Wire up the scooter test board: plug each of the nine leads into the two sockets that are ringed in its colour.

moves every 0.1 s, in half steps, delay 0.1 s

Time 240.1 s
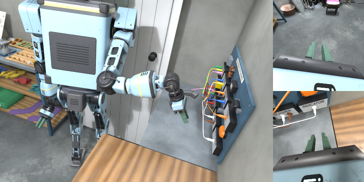C536 R579656417548586483468499405022e481629446 L349774497466555424416519551022e362667538

hold
hold
hold
hold
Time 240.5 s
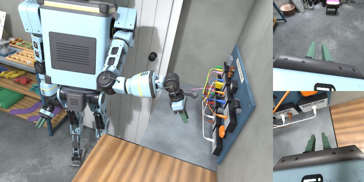C536 R579656417548586483468499405022e481629446 L349774497466555424416519551022e362667538

hold
hold
hold
hold
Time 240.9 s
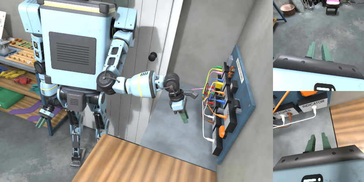C536 R579656417548586483468499405022e481629446 L349774497466555424416519551022e362667538

done
